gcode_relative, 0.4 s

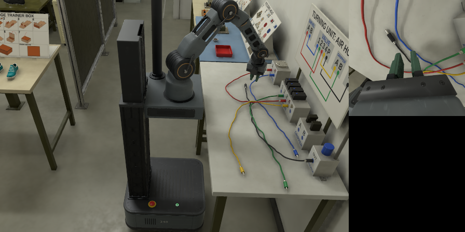R 483 203 954, 9 17 -98, 88 -47 0, 20. Base. Camera 38 -1249 1843, 0 77 -63, 100 2 3

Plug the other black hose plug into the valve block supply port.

G91 G1 X-23.8 Y29.4 Z-15.3 A-1.0 B0.3 C15.3 S19.5
